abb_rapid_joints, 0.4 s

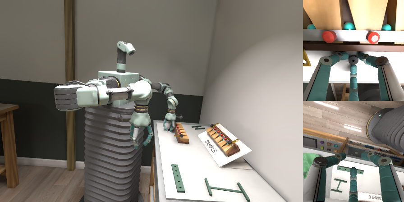R joints 94 79 -86 127 -124 117 94, 352 -383 198, 0 0 -100, -8 100 0, 44, tips 0 -30 147, 26 15 147, -26 15 147. L joints 72 65 -98 128 -138 91 1, 350 299 25, -1 0 -100, 78 -62 0, 29, tips 0 22 147, 20 -11 147, -20 -11 147. Torso joints 435. Base. Camera 613 -1028 547, -31 93 -21, 94 34 9
T_ROB_R: MoveAbsJ [93.5,78.7,-86.4,126.5,-124.4,116.9,94.4], vmax, fine, tool0;
T_ROB_R: g_MoveTo 44.0;
T_ROB_R: Set_thumb [0.0,-29.9,146.5];
T_ROB_R: Set_index [26.0,14.7,146.7];
T_ROB_R: Set_middle [-26.2,15.0,146.7];
T_ROB_L: MoveAbsJ [72.0,64.6,-97.6,127.6,-137.7,90.7,0.5], vmax, fine, tool0;
T_ROB_L: g_MoveTo 29.4;
T_ROB_L: Set_thumb [0.0,21.9,147.0];
T_ROB_L: Set_index [20.0,-11.5,146.9];
T_ROB_L: Set_middle [-20.0,-11.5,146.9];
Set_torso [434.9];
Set_base [0.0,0.0,0.0];

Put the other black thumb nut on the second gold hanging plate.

T_ROB_R: MoveAbsJ [93.5,78.6,-86.4,126.5,-124.4,116.9,94.3], vmax, fine, tool0;
T_ROB_R: g_MoveTo 44.1;
T_ROB_R: Set_thumb [0.0,-30.0,146.5];
T_ROB_R: Set_index [25.9,14.4,146.7];
T_ROB_R: Set_middle [-25.7,14.3,147.0];
T_ROB_L: MoveAbsJ [71.7,64.5,-97.7,127.4,-138.0,90.3,0.6], vmax, fine, tool0;
T_ROB_L: g_MoveTo 7.2;
T_ROB_L: Set_thumb [0.0,13.0,147.0];
T_ROB_L: Set_index [14.1,-8.3,146.9];
T_ROB_L: Set_middle [-13.5,-7.6,146.9];
